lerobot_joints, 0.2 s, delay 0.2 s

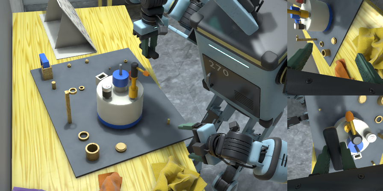R joints 153 48 -95 122 -55 97 -9, 350 -195 1161, 0 0 -100, 99 -11 0, 22. L joints 94 52 -65 110 116 -64 45, 459 106 1035, -7 -78 -62, 5 62 -79, 90. Torso joints 431. Base. Camera 1127 541 1911, -54 -52 -67, -73 68 6
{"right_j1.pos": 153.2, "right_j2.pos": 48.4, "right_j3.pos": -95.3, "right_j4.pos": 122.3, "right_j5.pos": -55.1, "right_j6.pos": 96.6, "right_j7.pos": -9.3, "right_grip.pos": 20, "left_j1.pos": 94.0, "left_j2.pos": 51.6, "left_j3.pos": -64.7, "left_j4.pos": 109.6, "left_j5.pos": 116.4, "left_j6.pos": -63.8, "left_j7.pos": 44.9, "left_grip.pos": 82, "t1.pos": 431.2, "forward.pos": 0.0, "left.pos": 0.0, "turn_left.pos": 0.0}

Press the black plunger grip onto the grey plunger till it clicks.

{"right_j1.pos": 149.8, "right_j2.pos": 56.2, "right_j3.pos": -97.1, "right_j4.pos": 115.9, "right_j5.pos": -62.8, "right_j6.pos": 102.2, "right_j7.pos": -31.1, "right_grip.pos": 0, "left_j1.pos": 94.0, "left_j2.pos": 51.6, "left_j3.pos": -64.7, "left_j4.pos": 109.6, "left_j5.pos": 116.4, "left_j6.pos": -63.8, "left_j7.pos": 44.9, "left_grip.pos": 82, "t1.pos": 430.9, "forward.pos": -0.1, "left.pos": -0.1, "turn_left.pos": 0.0}
